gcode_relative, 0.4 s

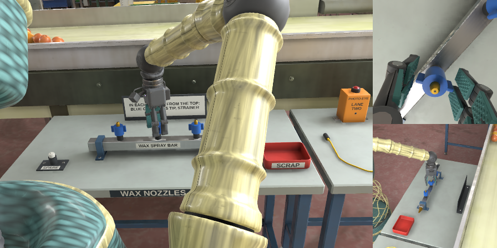R 790 42 101, -1 0 -100, 84 54 0, 58. Camera -160 -287 623, 86 21 -46, 21 -98 -5

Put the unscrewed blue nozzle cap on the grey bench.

G91 G1 X0.5 Y0.2 Z-0.2 A0.0 B0.0 C-0.6 S18.2
